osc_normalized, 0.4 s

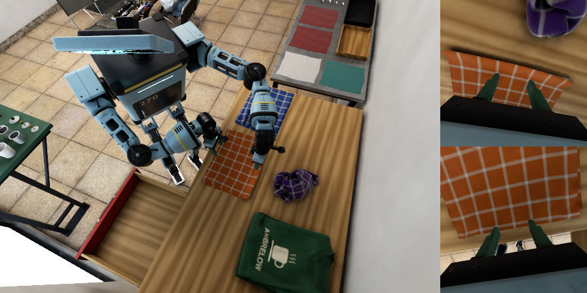R 433 118 870, 17 10 -98, 56 -83 1, 61. L 618 236 882, 0 -1 -100, 55 -83 1, 59. Base. Camera 937 -148 1852, -44 25 -86, 56 82 -5

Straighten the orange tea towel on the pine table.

[0.025, 0.004, -0.206, -0.027, 0.053, 0.000, -0.10, 0.004, 0.008, -0.246, 0.000, 0.000, 0.000, -0.07, 0.000, 0.000, 0.000]
